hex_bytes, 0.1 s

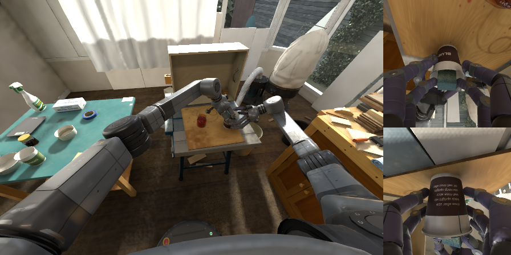R 267 603 633, -81 58 10, -12 0 -99, 67, tips 22 -44 176, 22 42 176, -22 45 176, -22 -48 176. L 222 540 617, 49 85 21, -39 0 92, 60, tips 22 40 176, 22 -40 176, -22 -30 177, -22 30 177. Camera 662, 0 73 68, 100 0 0

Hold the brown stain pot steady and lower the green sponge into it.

800800800800800800A7080080080080080080080080080080080080080780181280080080099D800800800800800800800800800800800800
